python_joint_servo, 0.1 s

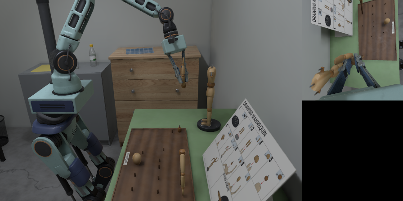R joints -36 26 -40 99 -1 46 80, 580 -29 294, 25 -28 -93, -95 -24 -19, 14. Torso joints 384. Base. Camera 531 -1087 630, -8 92 -38, 100 7 -4
arm.servo_j([-0.637, 0.451, -0.693, 1.731, -0.009, 0.797, 1.394])
arm.gripper.move(0.014)
torso.move(0.384)
base.move(0.000, 0.000, 0.000)

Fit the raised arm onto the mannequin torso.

arm.servo_j([-0.594, 0.511, -0.680, 1.523, 0.021, 0.946, 1.394])
arm.gripper.move(0.000)
